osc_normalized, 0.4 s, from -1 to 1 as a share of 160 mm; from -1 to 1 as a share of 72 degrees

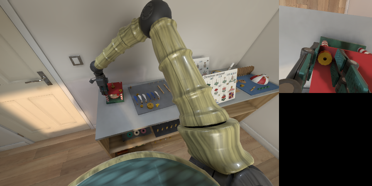R 806 38 951, 2 0 -100, 97 -26 2, 34. Base. Head -21 42. Camera 128 -30 1489, 69 -26 -68, -35 -94 0

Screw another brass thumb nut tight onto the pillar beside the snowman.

[0.000, 0.000, 0.000, -0.006, 0.003, 0.360, 0.39, 0.000, 0.000, 0.000, 0.000, 0.000]
